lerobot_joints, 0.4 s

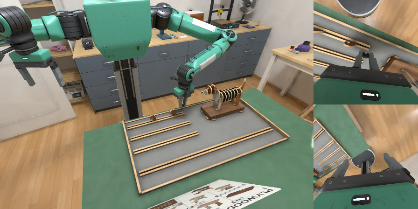R joints 99 74 -82 127 -78 102 -103, 427 -349 391, -1 0 -100, -39 -92 0, 110. L joints 56 59 -86 126 61 -80 -100, 410 249 95, 0 -1 -100, -20 98 -1, 21. Torso joints 760. Base. Camera 1040 -106 687, -74 23 -64, 32 95 -3
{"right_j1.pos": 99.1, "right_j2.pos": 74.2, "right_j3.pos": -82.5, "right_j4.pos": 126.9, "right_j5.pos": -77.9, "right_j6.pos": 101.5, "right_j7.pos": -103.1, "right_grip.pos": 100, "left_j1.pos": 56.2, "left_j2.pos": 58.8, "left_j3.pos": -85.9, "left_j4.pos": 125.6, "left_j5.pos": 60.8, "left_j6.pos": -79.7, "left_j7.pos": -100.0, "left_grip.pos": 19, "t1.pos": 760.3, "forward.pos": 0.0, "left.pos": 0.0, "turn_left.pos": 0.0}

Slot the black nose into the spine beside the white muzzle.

{"right_j1.pos": 99.0, "right_j2.pos": 74.2, "right_j3.pos": -82.5, "right_j4.pos": 126.9, "right_j5.pos": -78.0, "right_j6.pos": 101.5, "right_j7.pos": -103.1, "right_grip.pos": 100, "left_j1.pos": 60.5, "left_j2.pos": 63.0, "left_j3.pos": -77.2, "left_j4.pos": 129.2, "left_j5.pos": 71.2, "left_j6.pos": -87.3, "left_j7.pos": -74.8, "left_grip.pos": 0, "t1.pos": 760.4, "forward.pos": 0.0, "left.pos": 0.0, "turn_left.pos": 0.0}
